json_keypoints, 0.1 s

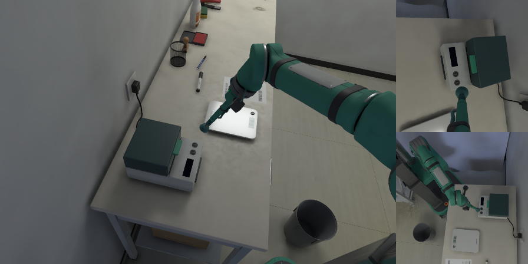R 80 -676 179, 26 -26 -93, 66 -65 37, 40. Camera 425 -289 813, -40 -48 -79, -84 54 9
{"arm": {"points": [48.5, -644.9, 290.4, 60.3, -656.9, 167.8, 100.1, -695.9, 190.2]}}

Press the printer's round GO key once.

{"done": true}
